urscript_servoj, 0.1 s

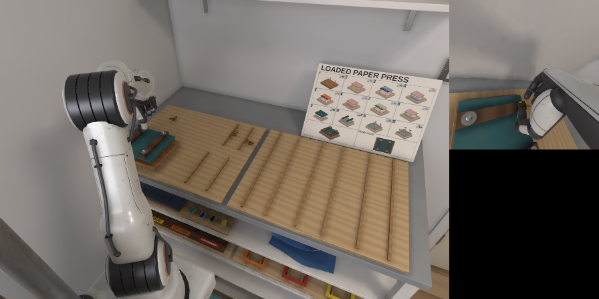R joints -35 18 100 13 30 -38, 565 421 83, 2 1 -100, 64 77 2, 15, tips 24 41 155, 24 93 157, 9 62 102, -14 58 88, -31 56 83. Torso joints 444. Base. Camera -103 -316 742, 66 36 -66, 44 -90 -5
servoj([-0.6112, 0.3061, 1.7507, 0.2226, 0.5306, -0.6709])
rq_move(227)
set_thumb([0.024, 0.041, 0.155])
set_index([0.024, 0.093, 0.157])
set_middle([0.009, 0.062, 0.102])
set_ring([-0.014, 0.058, 0.088])
set_little([-0.031, 0.056, 0.083])
set_torso([0.444])
set_base([0.000, 0.000, 0.0000])

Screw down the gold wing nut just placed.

servoj([-0.6115, 0.3056, 1.7332, 0.2055, 0.5501, -0.6617])
rq_move(188)
set_thumb([0.020, 0.026, 0.167])
set_index([0.021, 0.108, 0.170])
set_middle([0.009, 0.062, 0.105])
set_ring([-0.014, 0.058, 0.090])
set_little([-0.030, 0.056, 0.084])
set_base([0.000, 0.000, 0.0001])
